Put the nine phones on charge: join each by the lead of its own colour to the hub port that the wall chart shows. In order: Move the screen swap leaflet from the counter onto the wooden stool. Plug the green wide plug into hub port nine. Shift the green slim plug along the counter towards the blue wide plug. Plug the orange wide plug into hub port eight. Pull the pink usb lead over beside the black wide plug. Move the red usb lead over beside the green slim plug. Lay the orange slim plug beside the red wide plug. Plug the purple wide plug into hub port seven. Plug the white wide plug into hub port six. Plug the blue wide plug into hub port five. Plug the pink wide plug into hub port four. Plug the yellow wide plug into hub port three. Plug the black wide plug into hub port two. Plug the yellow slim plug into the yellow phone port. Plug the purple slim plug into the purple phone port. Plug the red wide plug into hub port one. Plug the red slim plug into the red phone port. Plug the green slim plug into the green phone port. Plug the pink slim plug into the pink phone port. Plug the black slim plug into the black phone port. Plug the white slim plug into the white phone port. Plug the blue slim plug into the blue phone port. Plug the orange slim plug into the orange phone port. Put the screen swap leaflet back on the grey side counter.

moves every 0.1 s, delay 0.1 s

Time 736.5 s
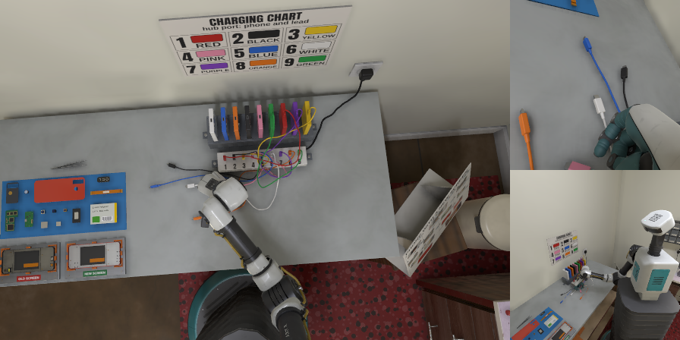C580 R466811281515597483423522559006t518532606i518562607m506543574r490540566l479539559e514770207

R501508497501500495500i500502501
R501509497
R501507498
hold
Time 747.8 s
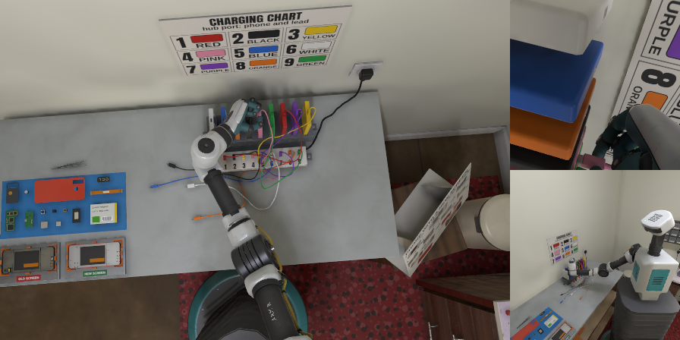C580 R506772337589544513491490599000t516537605i519557607m506545562r490543556l478542551e498749235

hold
R500505498500497499500t505520489i505480486
R500506498500495499500i505479485
R501506497501498500500t505521488i505479485
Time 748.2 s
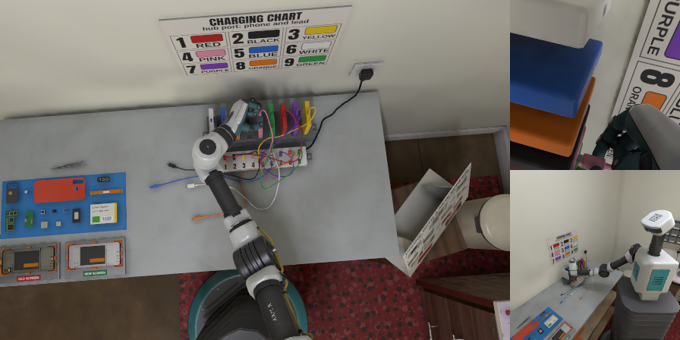C580 R506772337589544515489490599000t516537605i519557607m506545562r490543556l478542551e499750234

R500506498501502500500
R500507498501506500500
R499507498501507500500
R500507497500504499500
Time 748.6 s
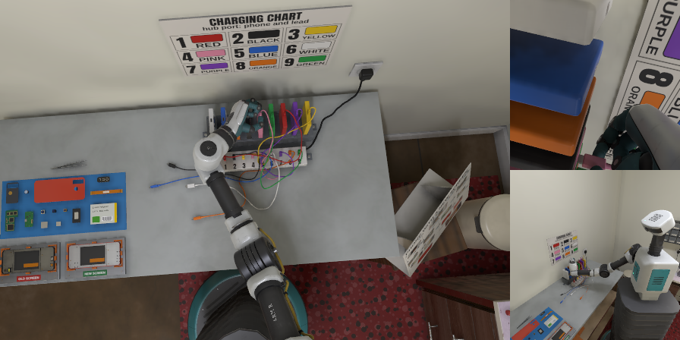C580 R506772337589544514490488599000t516537605i519557607m506545562r490543556l478542551e499749234

R500508497499499499500
R500508497499497500500
R500508497499497500500
hold
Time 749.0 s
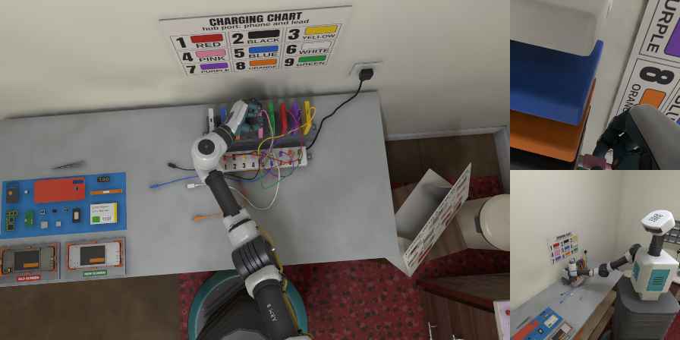C580 R506773337589544514491487599000t515537604i519557607m506545562r490543556l478542551e498749234

hold
R501508497499499499500
hold
R501508498499502500500
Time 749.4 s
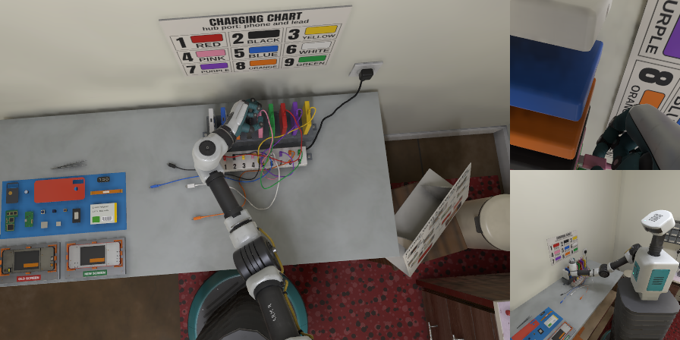C580 R506773337589544515490487599000t515537604i519557607m506545562r490543556l478542551e499750234

R500508498499506500500
R500508497499509499500
R499508497499509499500t507520489
R499508497499507500500
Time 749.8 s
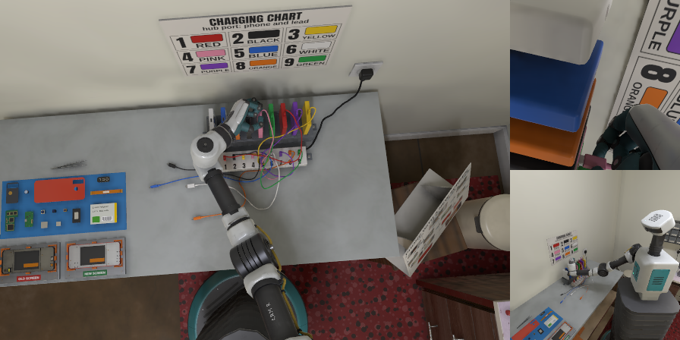C580 R506773336590544507499487599000t515537604i519557607m506545562r490543556l478542551e495744238

hold
R500508497499500499500
R500508497499499499500
hold
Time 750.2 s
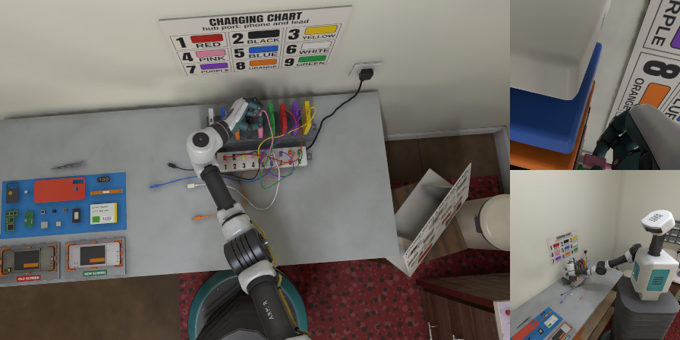C580 R506773336590544503503487599000t516537604i519557607m506545562r490543556l478542551e493742239

hold
R500509497499497500500
R501509497499495500500
R501509497500498499500
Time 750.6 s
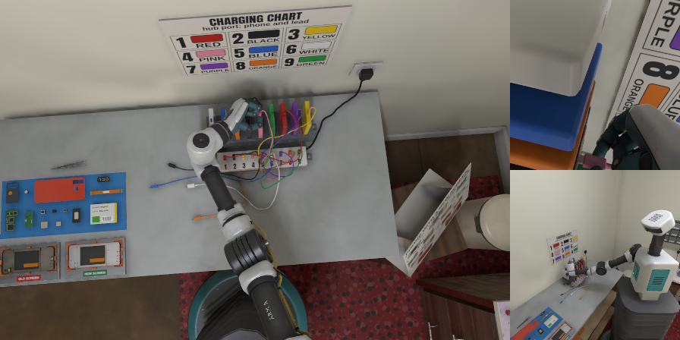C580 R506773336590544505501487599000t516537604i519557607m506545562r490543556l478542551e494743238

R501509497500502499500
R500510497499505500500
R500510497499506500500
R500511497499503499500
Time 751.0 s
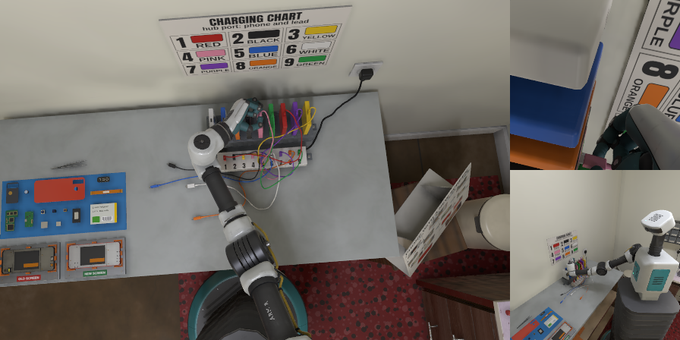C580 R506773336590544504502486599000t516537604i519557607m506545562r490543556l478542551e494743238

R501511496499499499500
R501511496499497499500
Rt505521488i505479486
hold
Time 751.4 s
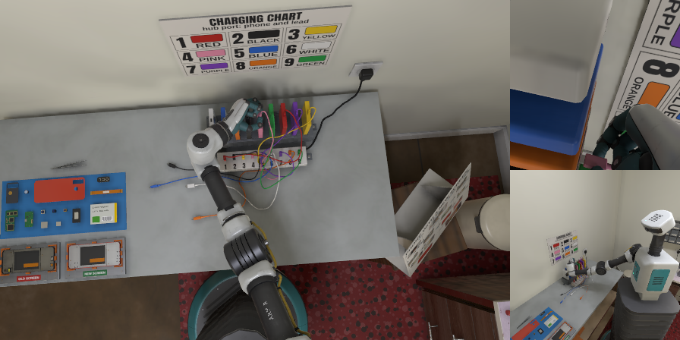C580 R506773336590544504503485599000t515537604i519557607m506545562r490543556l478542551e494743238

hold
R501511497498496500500
R501511497498494499500
R501511497497497499500
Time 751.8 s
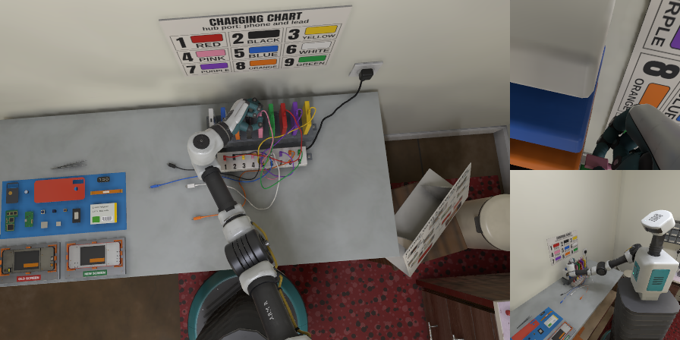C580 R506773336589544506501485599000t514537604i519557607m506545562r490543556l478542551e495744238

R501511497497502499500
R500511497497505499500
R500511497498506499500
R501511496498503500500
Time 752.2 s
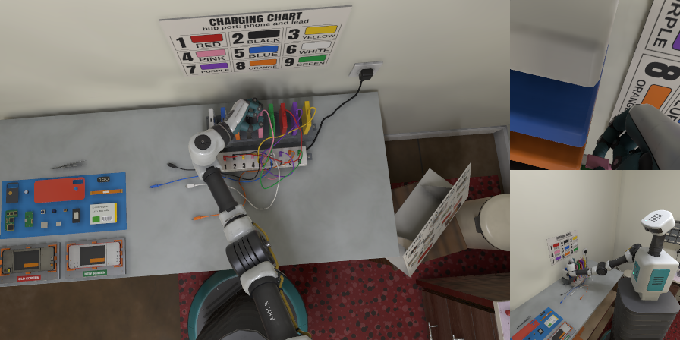C580 R506774336590544505501487599000t513538604i519557607m506545562r490543556l478542551e494743238

R501512496498498500500
R501512496498496499500
R501511496
hold
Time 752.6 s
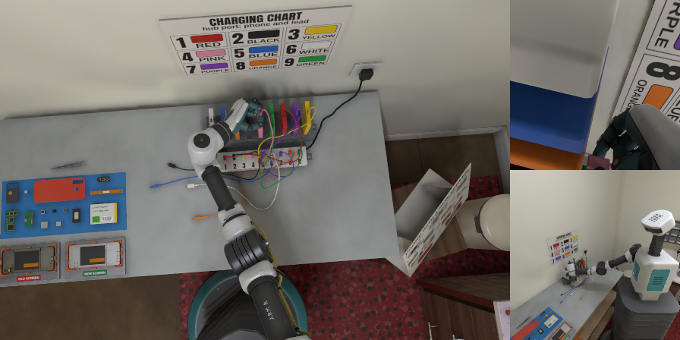C580 R506774336590544505501487599000t512538604i519557607m506545562r490543556l478542551e494743239

hold
R501511496499498499500
R501511496499497499500
R501512496
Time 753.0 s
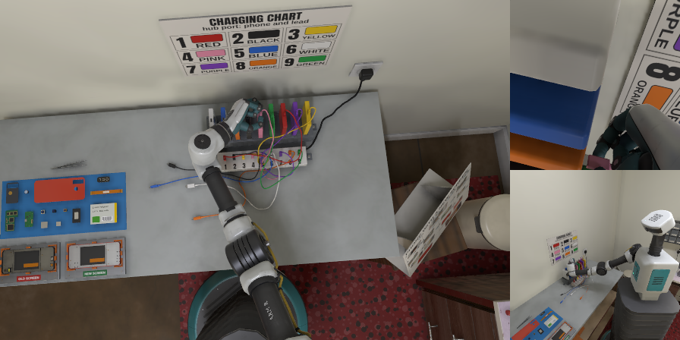C580 R506774336590544506500487599000t512538604i519557607m506545562r490543556l478542551e495744238

R500512496499501500500
R500512496499503500500
R500512496499504499500
R500513496499502499500
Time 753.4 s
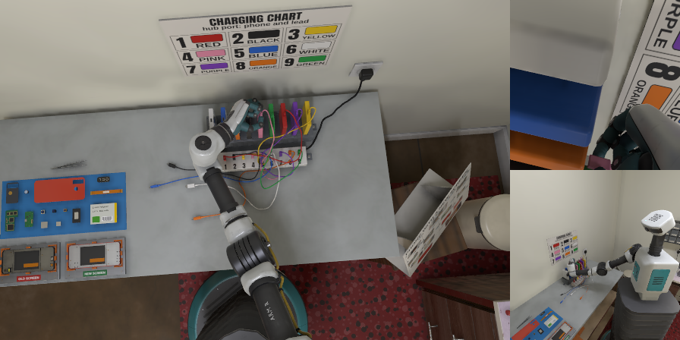C580 R506774336590544506500486599000t512538604i519557607m506545562r490543556l478542551e495744238

R500512496499499499500
R501512496
R501512496498499499500
hold
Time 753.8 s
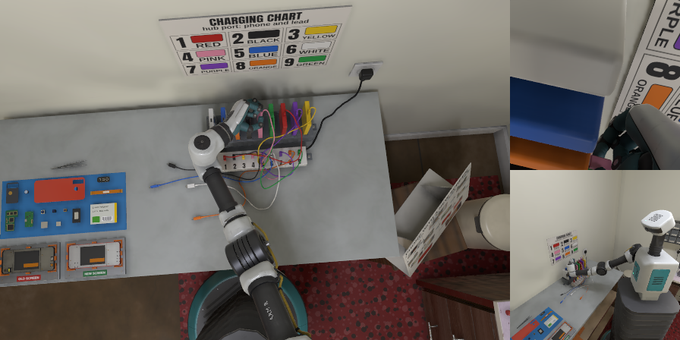C580 R506775336590544506501485599000t512538604i519557607m506545562r490543556l478542551e494743238

hold
hold
R500511496497498499500
R500511496496496499500
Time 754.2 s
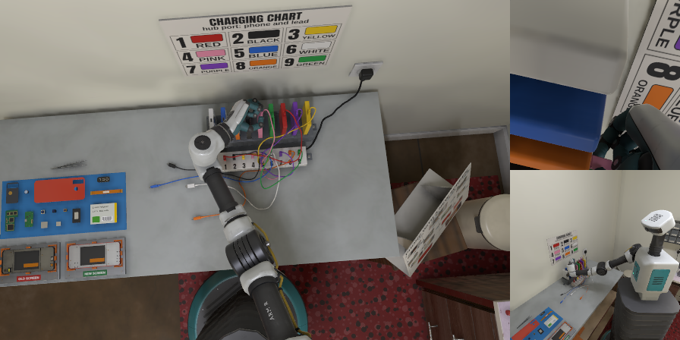C580 R506775336590544507500486599000t512538604i519557607m506545562r490543556l478542551e495744238

R500511497496498499500
R500511497496501499500
R499511497496503499500
R499511496496503499500
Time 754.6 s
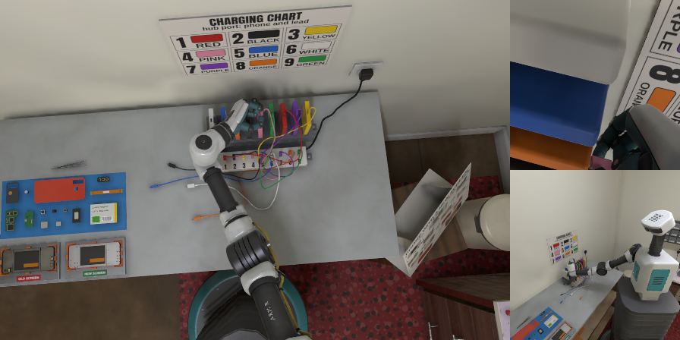C580 R506775337590544506499489599000t512538604i519557607m506545562r490543556l478542551e495744238

hold
R500511496498499500500
R500511496498498500500
R500511496498498499500
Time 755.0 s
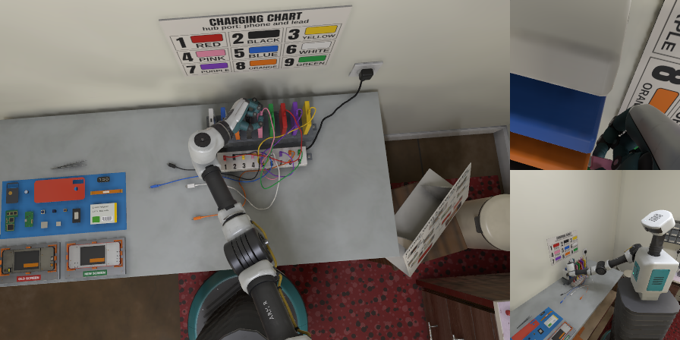C580 R506775337590544504500490600000t511538604i519557607m506545562r490543556l478542551e494742239

hold
hold
hold
hold
R499510495500498500500
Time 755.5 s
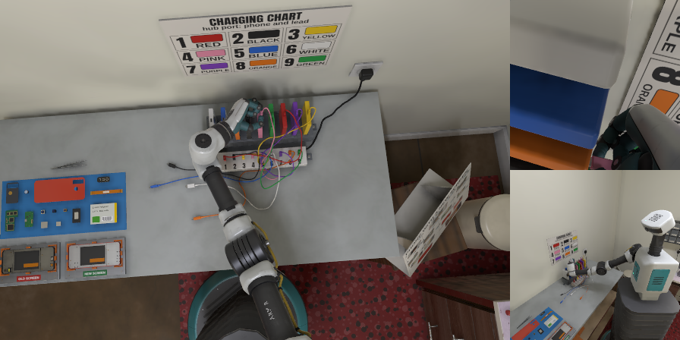C580 R506775337590544505499491600000t511538604i519557607m506545562r490543556l478542551e494743239

R498510494502498500500
R498510494503499500500
R497509495503501499500
R497509495503502499500
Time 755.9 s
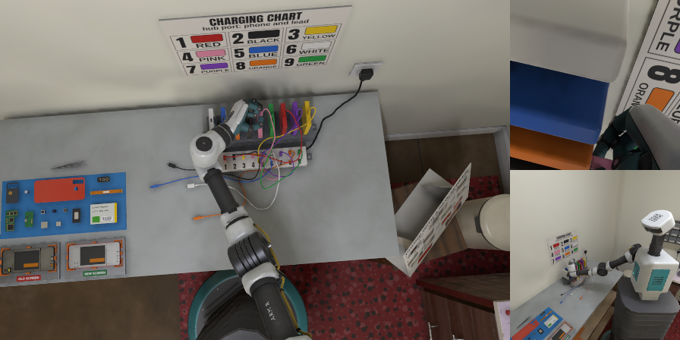C580 R506775337589544508498486599000t511538604i518557607m506545562r490543556l478542551e495745237

R497509496502503500500
R498509496501501500500
hold
R499508496499498499500
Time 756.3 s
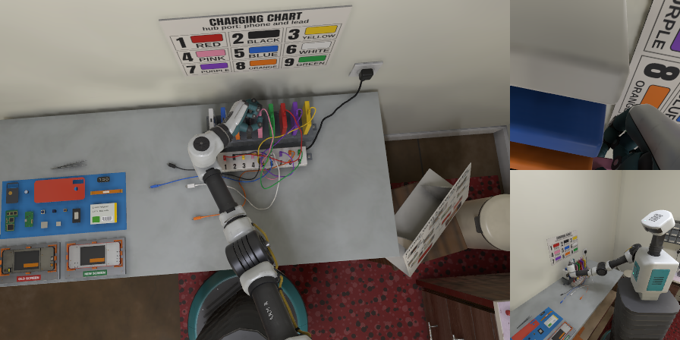C580 R505775337590544508500482598000t511538604i518557608m506545562r490543556l478542551e494744238

hold
hold
hold
R499509496499500500500
